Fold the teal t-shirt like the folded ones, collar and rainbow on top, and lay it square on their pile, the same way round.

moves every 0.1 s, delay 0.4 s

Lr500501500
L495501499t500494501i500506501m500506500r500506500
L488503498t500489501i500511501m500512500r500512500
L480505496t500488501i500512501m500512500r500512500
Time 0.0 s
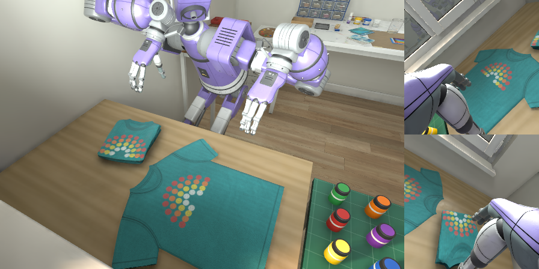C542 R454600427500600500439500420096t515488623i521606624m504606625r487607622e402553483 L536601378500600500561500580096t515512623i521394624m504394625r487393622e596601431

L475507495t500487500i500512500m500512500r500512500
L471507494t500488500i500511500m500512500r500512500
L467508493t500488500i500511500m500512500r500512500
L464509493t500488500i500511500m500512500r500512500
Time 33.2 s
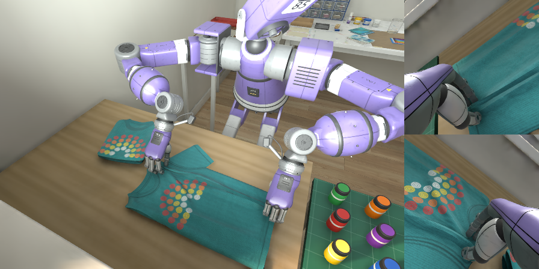C542 R465652374500600500457500410019t515528625i521562626m504562625r488561622e429592456 L548653335500600500543500591015t515470624i521440625m504439625r487437621e633589366

Rt500507499i500494499m500495500r500494500 Lt500494500i500507499m500505500r500505500
R500504500t500507499i500494499m500495500 Lt500493499i500508498m500505500r500505500
Rt500503500i500494499m500494500 L500503501m500505500r500505500
Rt500503499i500494498m500494499 Lt500498499i499503499m500506499r500505500
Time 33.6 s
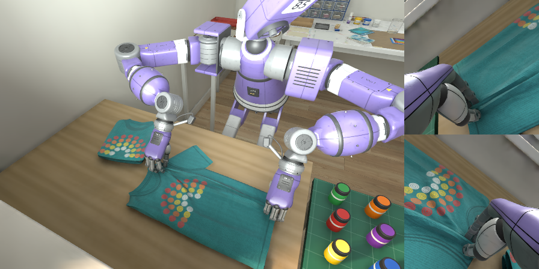C542 R465652374500600500457500410007t515533625i521555626m504555625r487552622e429592456 L548652335500600500543500591006t515466625i521445626m504445625r487444621e633589366

Rt501514496i499493497m501496498 Lt501486496i498509497m500504498
Rt502528490i498487495m501493496 L501504500t502473490i498516494m501506496
Rt504540482i498481491m501490494 Lt504462482i498522489m501509494
R500504501t505540481i498480490 L501503500500500500500
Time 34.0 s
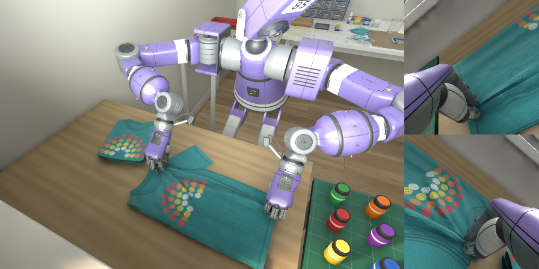C542 R465652374500600500457500410003t515534626i521552626m504552626r487548622e429592456 L548652335500600500542500591001t515464625i522449626m504448626r487449622e633589366

hold
Rt505539481 Li499524489
L500504500
hold
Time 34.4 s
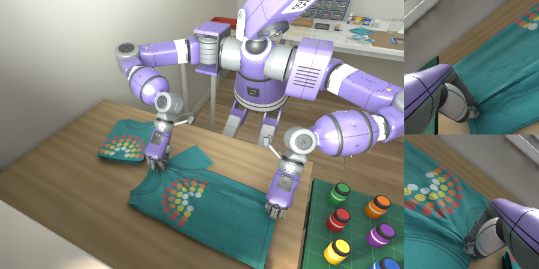C542 R465652374500600500457500410001t514534625i520550626m502550626r487547622e429592456 L548652335500600500543500590000t514463625i519448626m504449626r487453622e633589366

hold
hold
L500503500
hold
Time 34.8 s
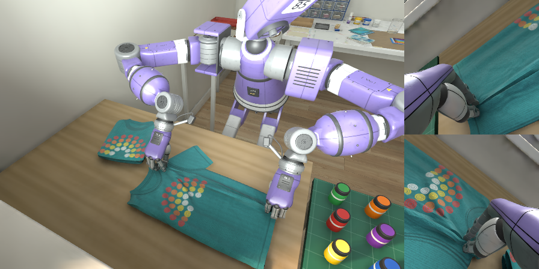C542 R465652374500600500457500410001t515535625i522551626m501550626r487547622e429592456 L548652335500600500543500590000t515463625i521449626m503449625r487453622e633589366

hold
R500503500 L500504500
hold
hold
R500504500 L500503500
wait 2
R499501499 L500501499
R498498499 L500498498
R498496498 L499495497
R498493497 L499492496
R498491496 L499491496
R497491496 L498491495
R497490495 L498491494
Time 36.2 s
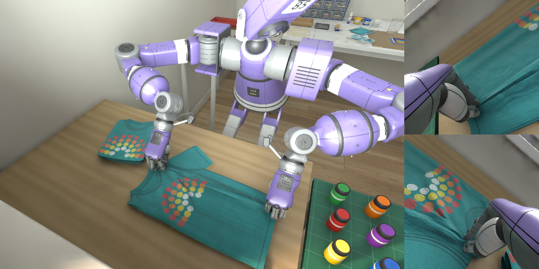C542 R464652374500600500457500410001t515535625i522551626m501550626r488547622e429591456 L548652335500600500543500590000t515463625i521449626m503449625r487453622e633588366

R497490494 L497490494
R496490493 L497490494
R496490492 L497490492
R496490492 L497490491
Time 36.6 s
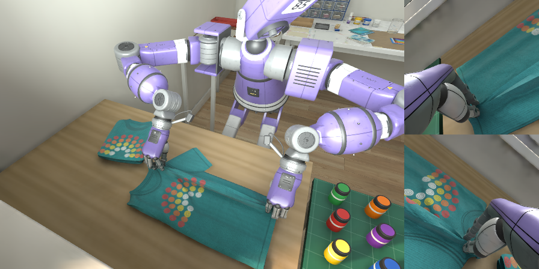C542 R463649373500600500457500410001t515535625i522551626m501550626r488547622e429590456 L548649333500600500543500590000t515463625i521449626m503449625r487453622e633587366

R495489491 L496489491
R495489490 L495489490
R495489489 L494489489
R495489489 L494489489
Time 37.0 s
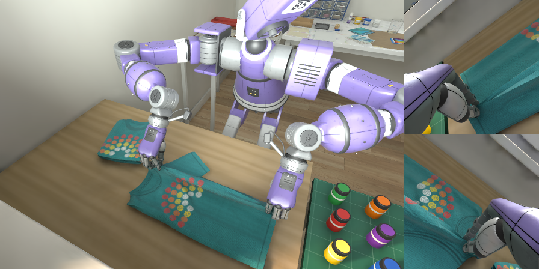C542 R462644370500600500457500410001t515535625i522551626m501550626r488547622e430588455 L546644330500600500543500591000t515463625i521449626m503449625r487453622e631585366

R495488488 L494488489
R495488488 L495488488
R495489488 L494489488e492498496
R494488488 L494488488e490499496
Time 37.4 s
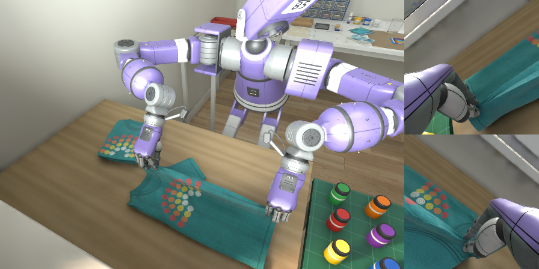C542 R460639365500600500457500410001t515535625i522551626m501550626r488547622e430586452 L544639326500600500543500590000t515463625i521449626m503449625r487453622e629582364

R494488488 L494488488
R495488489 L495488489
R495488489 L495488489
R495488489 L495488489
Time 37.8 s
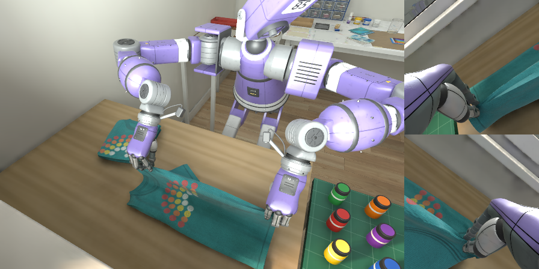C542 R458634360500600500457500410001t515535625i522551626m501550626r488547622e431584449 L542634321500600500543500590000t515463625i521449626m503449625r487453622e626580363

R495487489 L494487489
R494488489e504491493 L495488489
R495488489 L495489489
R495489489 L495489489
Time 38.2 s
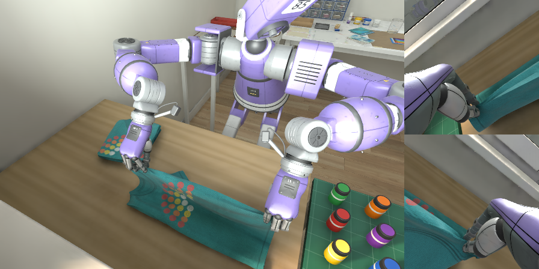C542 R455629355500600500457500410001t515535625i522551626m502550626r488547622e433582446 L540629316500600500543500590000t515463625i521449626m503449625r487453622e622579362

R495489490 L495489490
R495489490 L495489490
R495489490 L495489490
R496490491 L495490491
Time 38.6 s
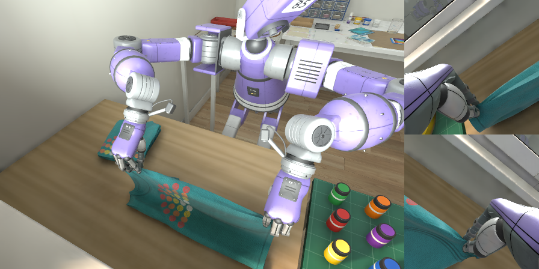C542 R453624350500600500457500410001t515535625i522551626m502550626r488547622e435579443 L537624311500600500543500590000t515463625i521449626m503449625r487453622e618576361

R496490491 L496490491e490500497
R496490491 L496490492
R496491492 L496492492
R496492493 L497491492
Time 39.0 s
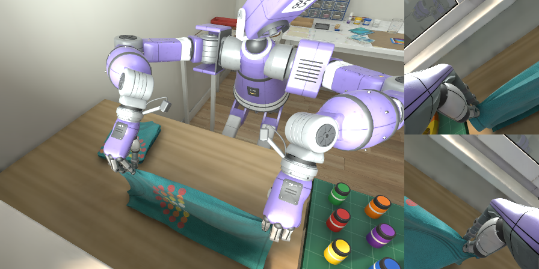C542 R451618345500600501457501410001t515535625i522551626m502550626r488547622e437577439 L535618306500600500543500590000t515463625i521449626m503449625r487453622e614574360

R496493493 L497492493
R497494494 L497493494
R498494494 L497494494
R498495495 L497495495
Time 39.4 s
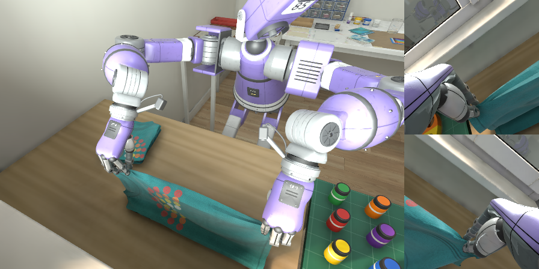C542 R449615342500600500457500410001t515535625i522551626m502550626r488547622e439576436 L533615303500600500543500590000t515463625i521449626m503449625r487453622e611573359

R498495496 L498496496
L499497497
R499499499
hold
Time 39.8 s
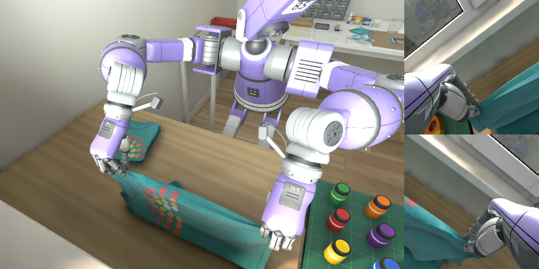C542 R448612339500600500457500410001t515535625i522551626m502550626r488547622e440575434 L532612300500600500543500590000t515463625i521449626m503449625r487453622e608572359

R500500500
hold
L500500500500500499500
hold
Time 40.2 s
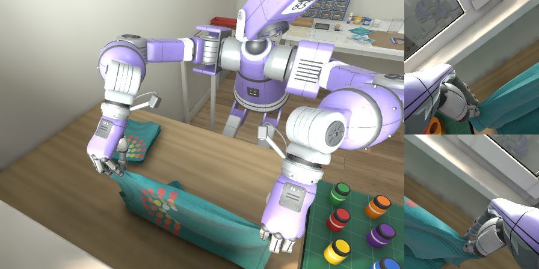C542 R447611338500600500457500410001t515535625i522551626m502550626r488547622e441575433 L531611298500600500543500590000t515463625i521449626m503449625r487453622e607572359

hold
hold
hold
hold
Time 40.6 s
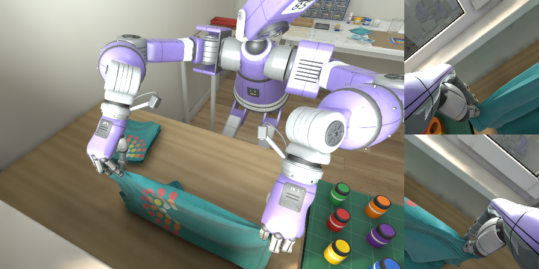C542 R447611338500600500457500410001t515535625i522551626m502550626r488547622e441575433 L531611298500600500543500590000t515463625i521449626m503449625r487453622e606572359

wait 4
R501501502500499500500 L502502503
R502503505 L503503505
R503504507 L503504506
R503505507 L503504507
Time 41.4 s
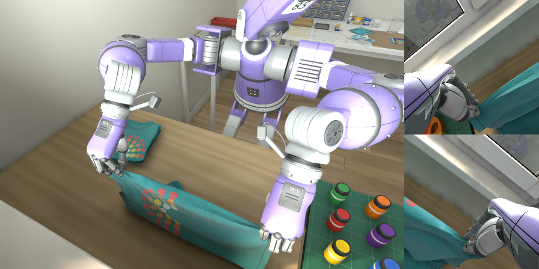C542 R447611338500600500457500410001t515535625i522551626m502550626r488547622e441575433 L531611298501600500543500590000t515463625i521449626m503449625r487453622e606571359

R504506507 L504505508
R504506508 L505506508
R504506509 L505507508
R504507509 L504507509
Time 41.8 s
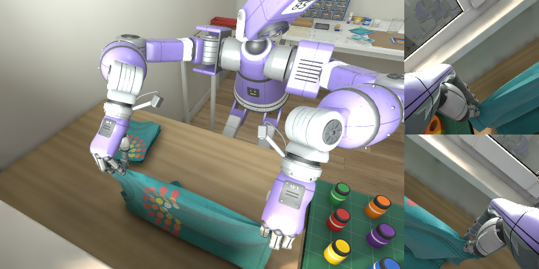C542 R448612340500600500458500409001t515535625i522551626m502550626r488547622e440575435 L532612301501600500543500590000t515463625i521449626m503449625r487453622e608572359

R504508509 L504508509
R504508509500500500500 L505508509
R504509509499500500500 L505509509
R504510509e495502510 L504510509
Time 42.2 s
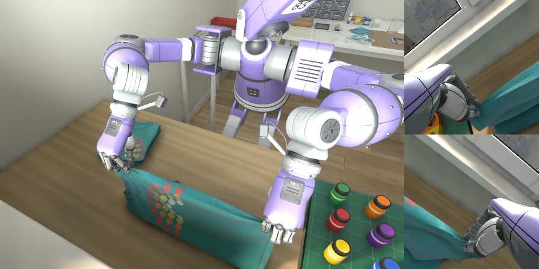C542 R450615344500600500458500409001t515535625i522551626m502550626r488547622e438576437 L534615304501600500543500590000t515463625i521449626m503449625r487453622e612572360

R504511509499500501500e495502509 L504511508499500501500
R504511508498500501500e496503508 L504511508498500501500e511508502
R504512508498500501500 L505512508498500501500e511509502
R504512509498500501500 L504513509498500501500e509507502
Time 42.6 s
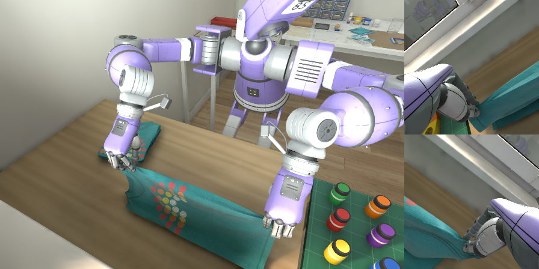C542 R452618348500600499458499409001t515535625i522551626m502550626r488547622e436578441 L536618308501600500543500591000t515463625i521449626m503449625r487453622e615573360

R504512509498500501500 L504512509497500501500e511506503
R504513509498500501500 L504513509497500501500
R504513508497500501500 L504512508498500502500
R505514509497499501500 L504513509498500502500
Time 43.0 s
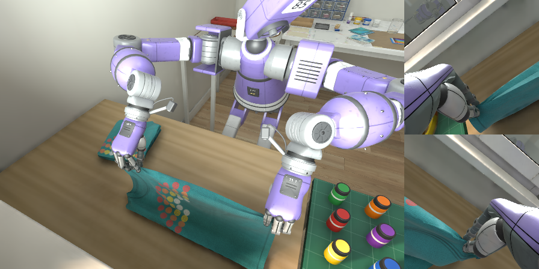C542 R454624352498600496458495409001t516535625i522551626m502550626r488547622e433580445 L538624312499600497542504590000t515463625i521449626m503449625r487453622e621577362

R504513510497500501500 L505512510497500501500
R504511510498500501500 L505512510497501501500
R505512510498500501500 L505512510498500501500
R505512510498500501500 L505512510498500501500
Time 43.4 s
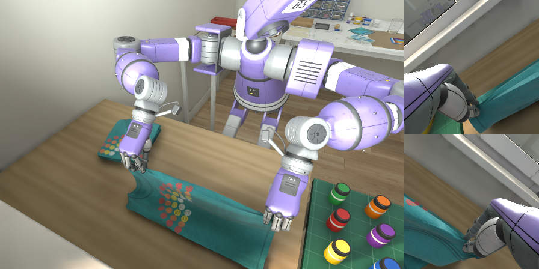C542 R455629355497600492458492410001t516535625i522552626m502550626r488547622e432582448 L539629315497600493542508590000t515463625i521449626m503449625r487453622e624579362

R505511510497500501500 L505511510497500501500
R505511510497500502500 L505511510497500501500
R505510510498500502500 L505511510498500501500
R504511510498500501500 L505511509498500502500
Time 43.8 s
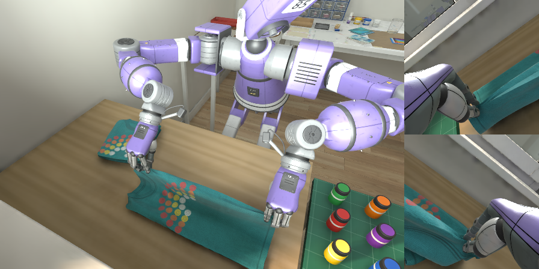C542 R457635360495599488458487410001t516535625i522552626m502550626r488547622e430586452 L542635320495599488542513590000t515463625i521449626m503449625r487453622e628582364

R504511509497500501500 L505510509497500502500
R504510509497500501500 L505510510497500501500
R504510510498500501500 L504510509497500501500
R504509509498500501500 L504509509498500501500
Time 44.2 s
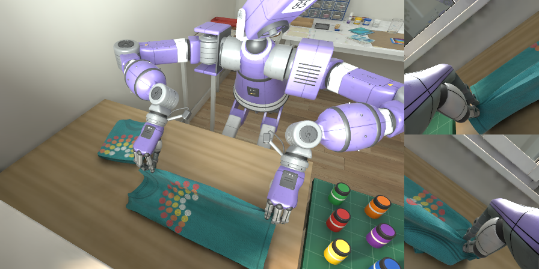C542 R459639363492599485459483411000t516536625i522552626m502550626r488547622e430588455 L544639324494599485542516589000t515463625i521449626m503449625r487453622e631584365

R504509508497500501500 L505508508498500501500
R504508508497500502500 L504508508497500501500
R504508508498500502500 L504508508497500501500
R503507508498500501500 L504507507498500501500
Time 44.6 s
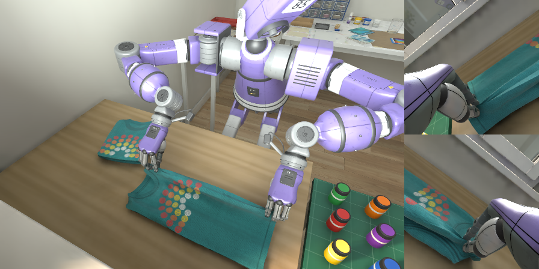C542 R461644368491598480459478412000t516536625i522552626m502550626r488547622e429592458 L546644328491598480541522588000t515463625i521449626m503449625r487453622e634587367

R503506507498500501500 L504506507498500501500e503499502
R503505507498500501500 L503506507498500501500e502497501
R503505506498500501500 L502505506498501501500e501497501
R503505505498500501500 L503504505498500501500
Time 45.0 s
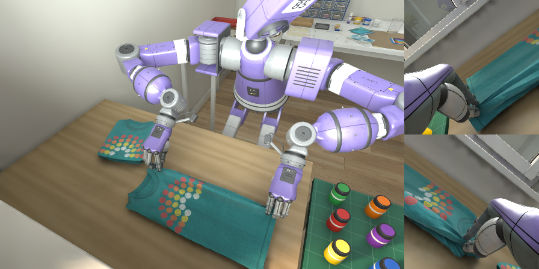C542 R463647371489596476459474412000t516536625i522552626m501550626r488547622e428594461 L547647331490597476541526587000t515462625i521449626m503449625r487453622e637590369

R502505505498500501500 L503504505
R502504504 L502504505499500501500
R501502503
hold
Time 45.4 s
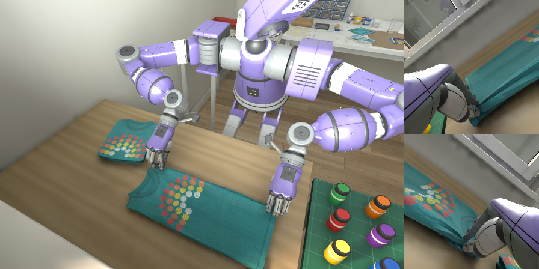C542 R464649374487595473460470413000t516536625i522552626m501550626r488547622e428596462 L548649334488596473541529586000t515462625i521449626m503449625r487453622e637589369

hold
hold
hold
hold
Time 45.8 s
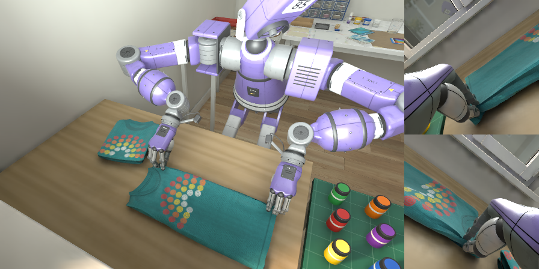C542 R464650375487595472460469414000t516536625i522552626m501550626r488547622e428597463 L549650335487595472541531586000t515462625i521449626m503449625r487453622e638590370

R499498498499500500500 L499498498499500500500
R498495496 L498495496
R497493494499500501500 L497493494499500500500
R497491493498500501500 L497492493499500501500
R497490492498500501500 L496491492498500501500
R496489491498500501500e500492496 L495489491497500501500
R495490490497500501500 L495490491498500501500
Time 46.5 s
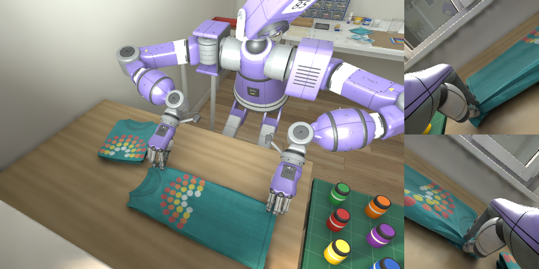C542 R464648373486595471460468414000t516536625i522552626m501550626r488547622e428596463 L548648334487595471540532586000t515462625i521449626m503449625r487453622e638589369

R495490490497500501500 L495490490498500501500
R495490489497500501500 L495490488497500501500
R495491488497500501500 L494491488497500502500
R494491487497500501500 L494491488497500502500
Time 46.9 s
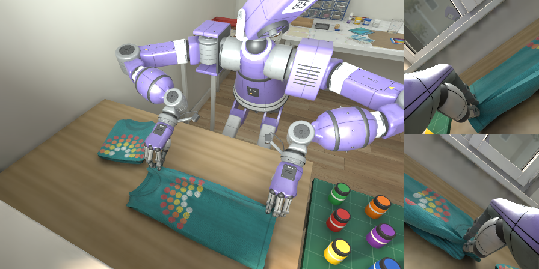C542 R462644370485594469460465415000t516536625i522552626m501550626r488547622e428595461 L546644330486594468540535585000t515462625i521449626m503449625r487453622e637588369

R494491487497500501500 L494491487497500501500
R494492488497500502500 L494492487497500501500
R494493488497500502500 L494494488497500502500
R494494487497500501500 L494494488497500502500
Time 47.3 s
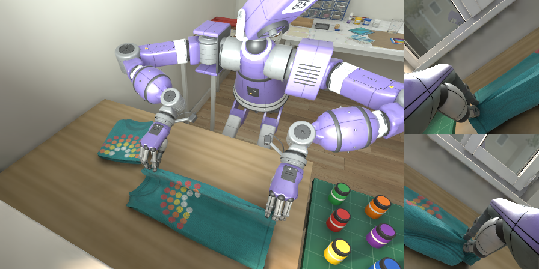C542 R460640364484592464461461417000t516536625i522552626m501550626r488547622e428593460 L544640325484592465539539583000t515462625i521449626m503449625r487453622e635586368

R495495488498500501500 L494495488498500501500
R495496489498500501500 L495495489498500501500
R495496491498500501500 L496496491498500501500
R496497492498500501500 L496497492498500501500
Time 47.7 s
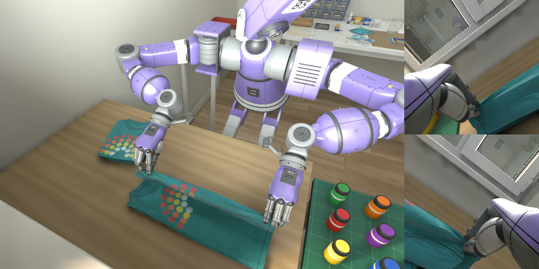C542 R457637359482590461462457418000t516536625i522552626m501550626r488547622e429593458 L541637320482590461538543582000t515462625i521449626m503449625r487453622e633586367

R497498493498500501500 L496498493498500501500
R498499496
L500500499
hold
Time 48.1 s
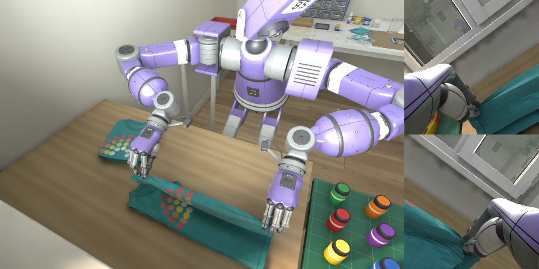C542 R455635354481589458462454420000t516536625i522552626m501550626r488547622e429593456 L539635315481589458538546581000t515462625i521449626m503449625r487453622e631585365

hold
hold
R500502502 L501502501
R501504503501500499500 L502504503499500500500
R502505504502500499500 L502505504
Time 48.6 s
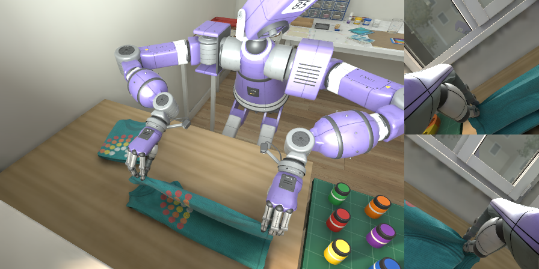C542 R454634353480588457463453420000t516536625i522552626m501550626r488547622e430593455 L538635314480588457537547580000t515462625i521449626m503449625r487453622e630585365

R502505504503500499500 L502506505499500501500
R502506505503500499500 L503506505
R502506506502500499500 L503506506499501501500
R503505506502500499500 L503505507
R503505506503500499500 L504505507499500500500
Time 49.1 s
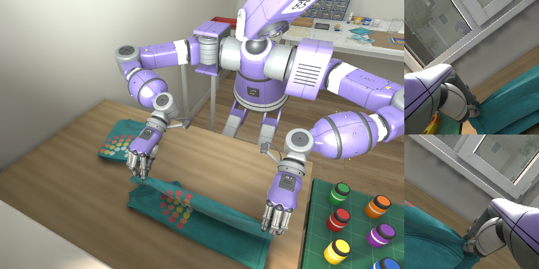C542 R455636354481589459462455419000t516536625i522552626m501550626r488547622e429593455 L539636315480588456537548579000t515462625i521449626m503449625r487453622e631586365

R503505507503500499500 L504505507
R503505508502500499500 L504505508
R504505508502500499500 L504505509
R504504509503500499500 L504505510
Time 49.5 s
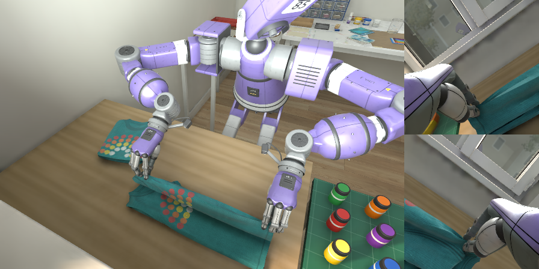C542 R456639357482591462461458418000t516536625i522552626m501550626r488547622e429594456 L540639318479587455537549578000t515462625i521449626m503449625r487453622e633588366

R504504509503500499500 L505504510
R504503508502500499500 L505503509e503497502
R504503508502500499500e499497503 L504504508
R504503508502500499500e499496503 L504503508501500500500
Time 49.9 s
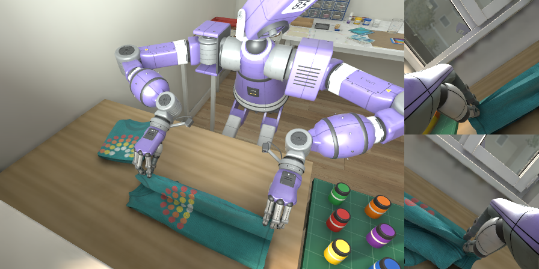C542 R457640360484592465461461417000t516536625i522552626m501550626r488547622e429594457 L542641321479587455537550578000t515462625i521449626m503449625r487453622e634589367

R504503508502500499500 L504503508
R504503508 L504503508501500499500
R503503508502500499500 L504502507501500499500
R503502507 L503501506501500499500
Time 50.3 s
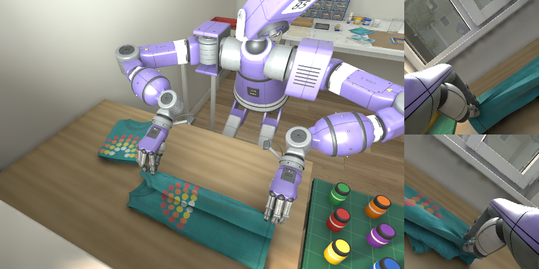C542 R459642364485594468460465415000t516536625i522552626m501550626r488547622e429594459 L544642325479587455537550578000t515462625i521449626m503449625r487453622e635589368

R503501506 L503501506502500499500
R503501505501500500500 L502501505
R502501504
hold
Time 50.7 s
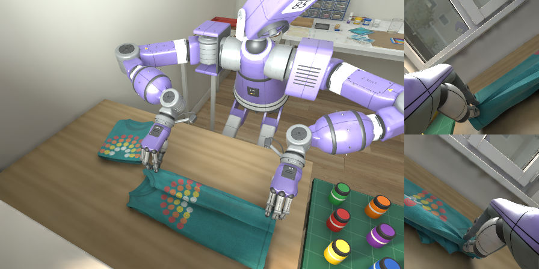C542 R461643367486595471460468414000t516536625i522552626m501550626r488547622e428593460 L546643328480587456537548579000t515462625i521449626m503449625r487453622e637589369

hold
hold
hold
R501501501 L501501502501500500500
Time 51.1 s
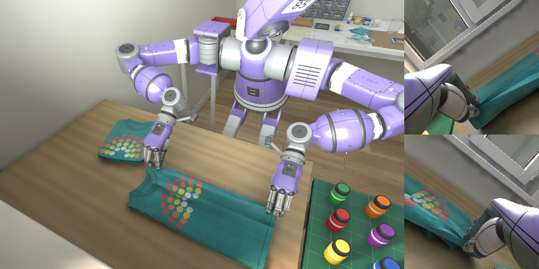C542 R462644370487595472460469414000t516536625i522552626m501550626r488547622e428593461 L546644330480588458538547580000t515462625i521449626m503449625r487453622e638589369

R502502503 L502502504
R502503505 L503503505502500499500
R502503506501500499500 L503503505503500499500
R502504506 L502503505503500499500
R503504505 L502504505503500498500
R503504505501500500500 L503504505503500498500
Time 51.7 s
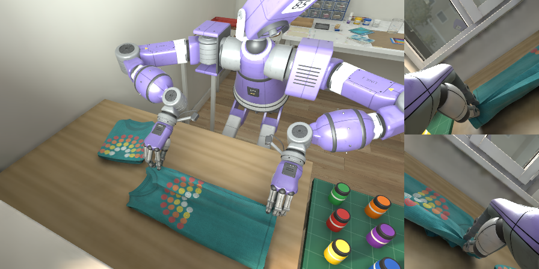C542 R463644370487595472460469414000t516536625i522552626m501550626r488547622e428594461 L547644331480589458538546580000t515462625i521449626m503449625r487453622e638589370

R503504505501500499500 L503504505503500499500
R502504505501500499500 L502504505504500498500
R502504505 L502504505504500498500
R502505504502500500500 L502504504504500498500
